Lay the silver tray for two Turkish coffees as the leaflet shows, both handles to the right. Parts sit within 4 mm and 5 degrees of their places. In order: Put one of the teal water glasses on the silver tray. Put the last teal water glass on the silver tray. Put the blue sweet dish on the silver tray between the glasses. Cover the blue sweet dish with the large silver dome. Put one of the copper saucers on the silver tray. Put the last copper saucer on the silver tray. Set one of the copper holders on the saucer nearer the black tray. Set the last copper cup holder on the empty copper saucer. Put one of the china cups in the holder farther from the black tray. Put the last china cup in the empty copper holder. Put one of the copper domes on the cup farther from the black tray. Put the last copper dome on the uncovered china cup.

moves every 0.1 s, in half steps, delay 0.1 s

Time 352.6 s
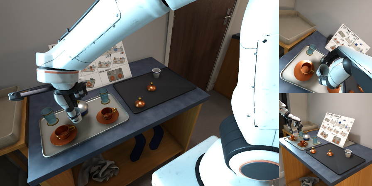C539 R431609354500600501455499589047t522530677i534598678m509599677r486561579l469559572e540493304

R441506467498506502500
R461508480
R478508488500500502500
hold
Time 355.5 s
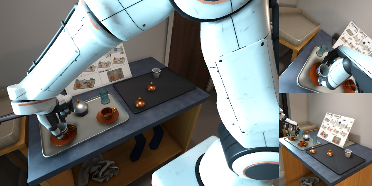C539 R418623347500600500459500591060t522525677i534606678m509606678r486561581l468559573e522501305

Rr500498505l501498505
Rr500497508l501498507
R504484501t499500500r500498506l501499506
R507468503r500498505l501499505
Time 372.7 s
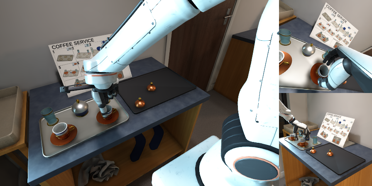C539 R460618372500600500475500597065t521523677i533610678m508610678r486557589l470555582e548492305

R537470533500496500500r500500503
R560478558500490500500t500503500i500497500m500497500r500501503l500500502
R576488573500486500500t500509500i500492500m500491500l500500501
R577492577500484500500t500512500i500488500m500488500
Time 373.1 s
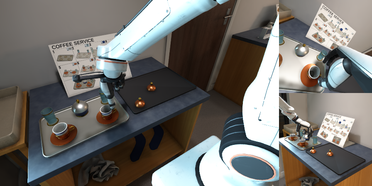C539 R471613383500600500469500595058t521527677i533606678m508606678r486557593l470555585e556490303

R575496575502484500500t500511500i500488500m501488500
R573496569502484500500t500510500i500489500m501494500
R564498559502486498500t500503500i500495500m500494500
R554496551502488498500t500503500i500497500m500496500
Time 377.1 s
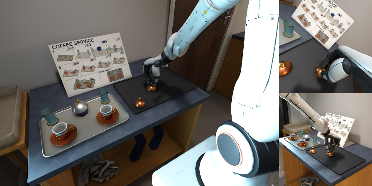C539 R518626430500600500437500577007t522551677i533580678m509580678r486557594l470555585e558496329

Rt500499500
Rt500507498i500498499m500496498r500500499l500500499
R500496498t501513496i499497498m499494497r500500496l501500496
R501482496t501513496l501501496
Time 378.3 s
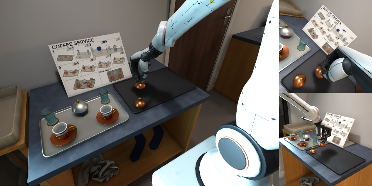C539 R497610412500600501429500571002t522554676i533577678m509578678r486558583l470558575e558491310

R414488427500488502500m500492496r500502498l500501498
R414490427500488502500
R414488427498488502500
R416488427498488502500r499502499
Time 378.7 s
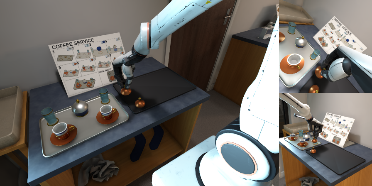C539 R478608397501600501424500564002t522554676i533577678m509578678r486560580l469559572e558490306

R414488427498488502500
R412488427497490504500
R414490427497490504500
R414490427500488502500
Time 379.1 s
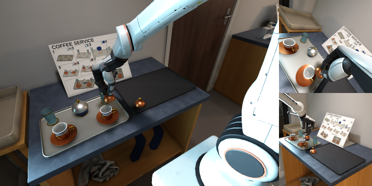C539 R459605381501600501419500558002t522554676i533577678m509578678r485561580l469559572e556490305

R412488425500488502500
R414488427498488502500
R416490427498488502500
R416492427497488504500
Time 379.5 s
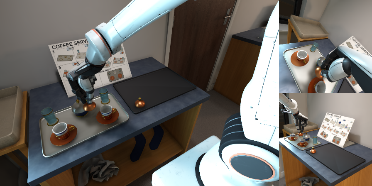C539 R440603365501600501414501551002t522554676i533577678m509578678r485561580l469559572e549491306

R418492430497490504500
R428494440500492502500
R441500448500494502500
R460506464497496504500
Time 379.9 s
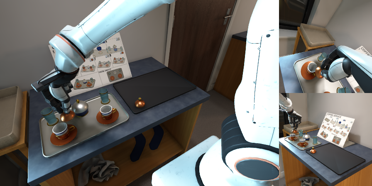C539 R425602352501600501411501545002t522554676i533577678m509578678r485561580l469559572e543493306

R476508477
R489504492
R498500498
hold
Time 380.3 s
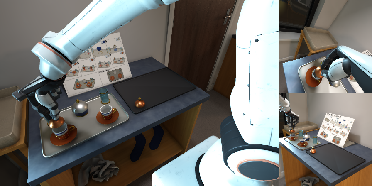C539 R418604347500600500410500544002t522554676i533577678m509578678r485561580l469559572e539494307

hold
hold
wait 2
R504498501
hold
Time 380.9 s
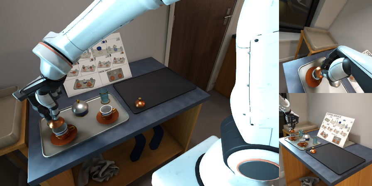C539 R418604347500600500410500544002t522554676i533577678m509578678r485561580l469559572e539494307

hold
R502498500
hold
R502504500
R502514500
R504522501t499514496i499494498
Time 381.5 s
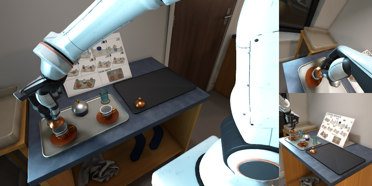C539 R419605347500600500410500544002t522554676i533577678m509578678r485561580l469559572e538494307

R504526501
R502526498
R502520498
R502512500
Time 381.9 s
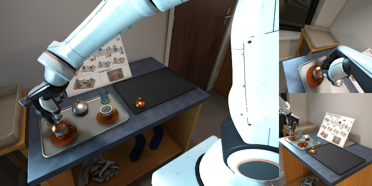C539 R419611347500600500410500544002t522555677i534577678m509578678r485561580l469559572e536495308

R502506500
hold
hold
hold
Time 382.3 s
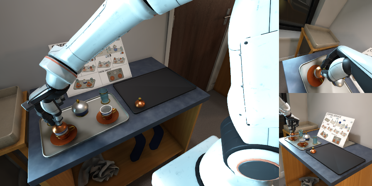C539 R419612347500600500410500544002t522554677i534577678m509578678r485561580l469559572e535495308

Rt499507498i499497499m500496498
Rt500501500i500500501m500499500
Rt500499500i500501500m500501500
Rt500499500i500502500m500502500
R502502500t500498499i500502499m500503499
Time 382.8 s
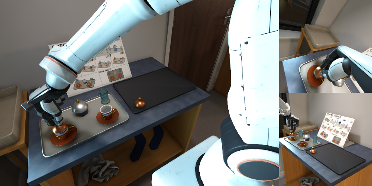C539 R419612347500600500410500544005t522552677i534578678m509579678r485561580l469559572e535495308

Rt500498500i500503500m500503500
Rt500492500i500510500m500509500r500497504l501498504
Rr501496505l500498504
Rt499495500r500500507l501497508
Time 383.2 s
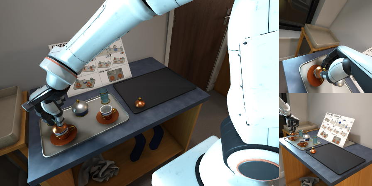C539 R419612347500600500410500544020t522546677i534587678m509588678r486558583l469557575e535495308

Rm500501500r500499505l500499505
Rl501500504
Rr500500503l501500502
R502488500r500500503l501500502
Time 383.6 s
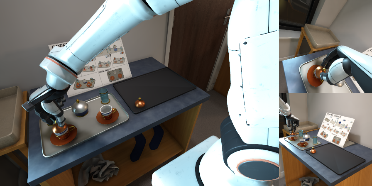C539 R419612347500600500410500544023t521544677i534589678m509589678r486558589l469556581e535495308

R504474501r500500503l500500502
R517468517500498500500r500500503l500500502
R541478544r500500503
R561490564500498500500l501499501
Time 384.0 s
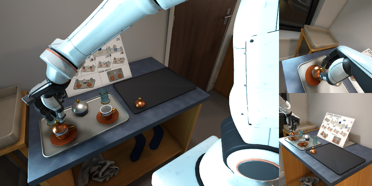C539 R421608350500600500410500543023t521544677i534589678m509589678r486558592l469556583e538494307

R572498572500496500500l501499501
R578500574500494498500t500498500i499502500m500502500
R579502570500494498500
R583504566500494498500i500501500
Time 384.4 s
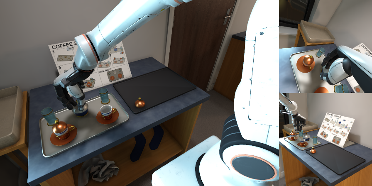C539 R438607367500600500408500539026t521543677i533591678m509590678r486557594l470555585e546492309

R586506561500494498500
R589506559502494498500
R591506556502494498500
R592506550500494498500
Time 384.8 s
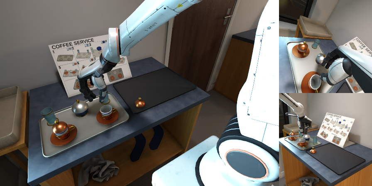C539 R456609380499600500406499535027t521542677i534591678m509591678r486557594l470555585e552491310

R593506546500494498500
R598508543500494498500
R599508539500494498500
R599510535500494498500
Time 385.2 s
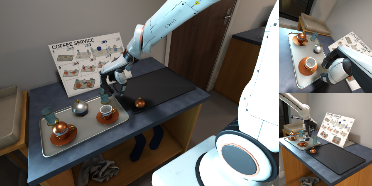C539 R477610389498600500405498531027t521542677i534591678m509591678r486557594l470555585e557491310

R596510530499494496500
R589512523499494496500
R576514516
R557514511
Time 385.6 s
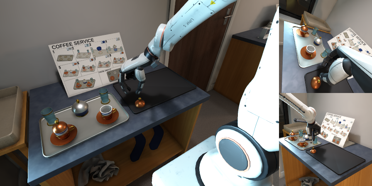C539 R495613395498600500404498528027t521542677i534591678m509591678r486557594l470555585e560491310

R535514507501498496500
R520512504
R508506501
hold
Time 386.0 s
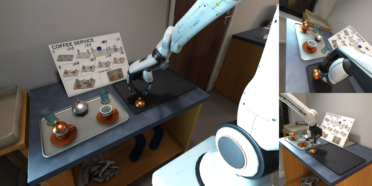C539 R500615396499600500404499527027t521542677i534591678m509591678r486557594l470555585e560491311

R502498498
hold
R502506498
R502520498
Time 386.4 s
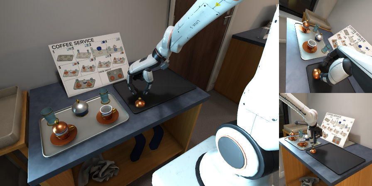C539 R501615396500600500404500527027t521542677i534591678m509591678r486557594l470555585e560491311

R502530498
R500534498
R500534498
R502526500
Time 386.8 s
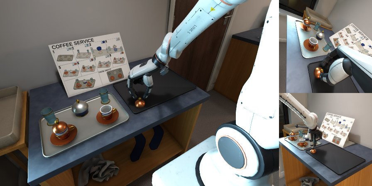C539 R501622396500600500404500527027t521542677i534591678m509591678r486557594l470555585e559492315

R502518500t500507500i500494500m500495500
R502512500
R500506498t500507500i500494500m500495500
Rt500506500i500494500m500494500
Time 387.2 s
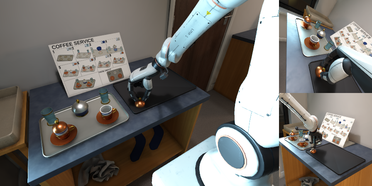C539 R501626396500600500404500527016t521548677i534585678m509586678r486557594l470555585e558492318

Rt500506500i500494500
Rt500506500i500494500m500494500
Rt500506500i500493500m500494500
Rt500503499i499498499m500499499
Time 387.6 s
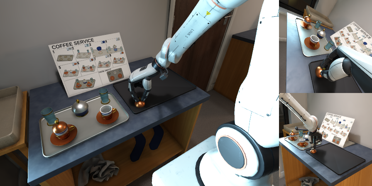C539 R501626396500600500404500527005t521553678i534579679m509581679r486557594l470555585e558492318

Rt501508497i498496498m499497498r500500498l500500499
Rt502514494i498495497m499495496r500500496l501500496
Rt502517494i498492497m499493497r500500496l501501496
Rt502515495m500493497r500500496l501501496
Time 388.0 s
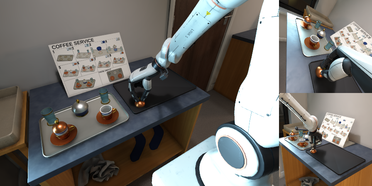C539 R501626396500600500404500527002t521556676i534579678m508580678r486557590l470556581e558492318

Ri498491497r500500496l501501496
R500498498r500500496
Rr500501496l500501497
R500500498r500501496l500501497
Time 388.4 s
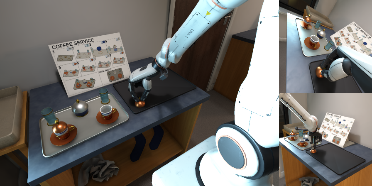C539 R501626396500600500404500527001t521556676i534578678m509580678r486557586l470557577e558492318

hold
Rr499501496l500501497
R500496498
R498486498
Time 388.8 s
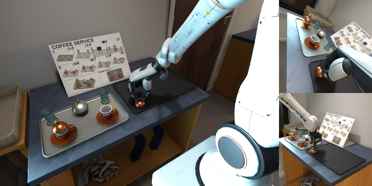C539 R501626396500600500404500527001t521556676i534578678m509580678r486559581l469558573e558492318

R491472494r500502499l500501499
R473458483
R451452470
R434452461
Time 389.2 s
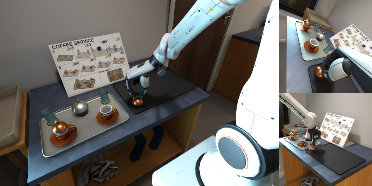C539 R496619393500600500404500527001t521556676i534578678m509580678r486560580l469559572e558491314

R427454456
R423456455
R425458455
R425462455
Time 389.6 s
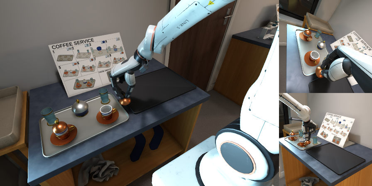C539 R480610384501600501404501527001t521556676i534578678m509580678r486560580l469559572e559490306

R429466456
R440474464
R451482470
R467494480
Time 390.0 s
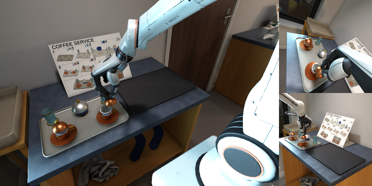C539 R465604375501600501404501527001t521556676i534578678m509580678r486560580l469559572e559490303

R478500486
hold
R498500498
hold
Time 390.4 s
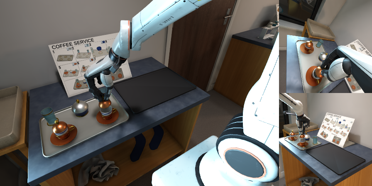C539 R461604373501600500404501527001t521556676i534578678m509580678r486560580l469559572e558490304

R502498500500500502500
R504498501t501514496r499501499
hold
R502500498
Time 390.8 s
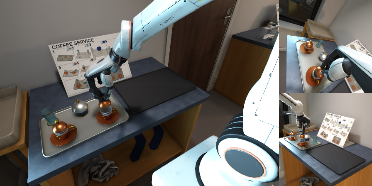C539 R462604373500600500404500527001t521556677i534578678m509580678r485561580l469559572e559490303

R502510500
R502520500
R502526500
R502526500
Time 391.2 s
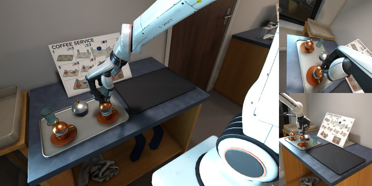C539 R462608373500600500404500527001t521556677i534578678m509580678r485561579l469559572e557490305

R502522498
R502518498
R502510500
R502504500
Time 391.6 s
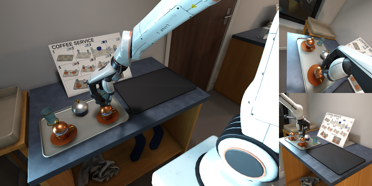C539 R462612373500600500404500527002t521556677i534578678m509580678r485561579l469559572e555491307

hold
hold
Rt500507498i499496499m500497499
Rt500501500i500499500m500499500
Rt500499500i500501500m500501500
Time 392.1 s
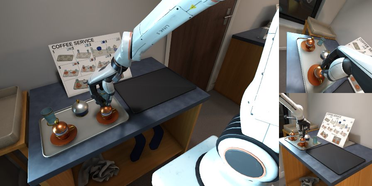C539 R462612373500600500404500527003t521555677i534579679m509580678r485561579l469559572e555491307

Rt500499500i500502500m500502500
Rt500498500i500502500m500503500
Rt500498500i500503500m500503500
Rt500491500i500509500m500509500r500500504l501497503
Ri499508499r500499506l500498504
Rm500504500r501495507l501498508
